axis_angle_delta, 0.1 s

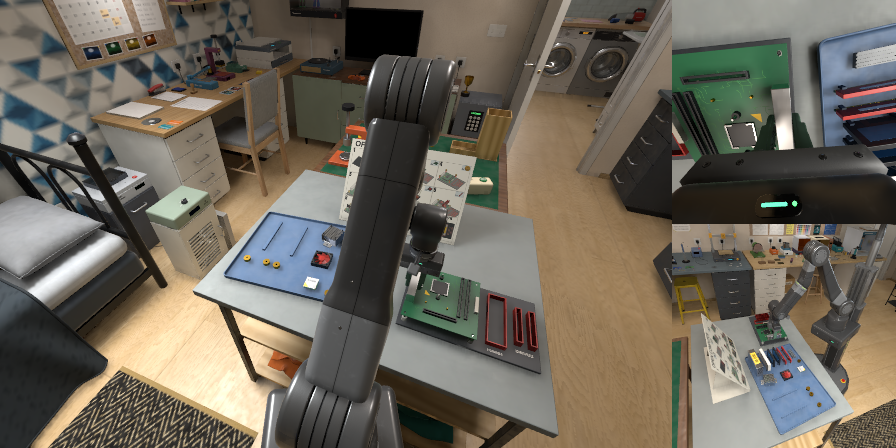R 446 -237 64, -1 0 -100, 41 91 0, 22. Base. Camera -83 -4 744, 76 -2 -65, -3 -100 0

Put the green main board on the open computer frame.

position: 0.0 0.0 -0.5; rotation: -0.98 0.17 -0.01 0.3; gripper: 0.0
base: 0.0 0.0 0.0
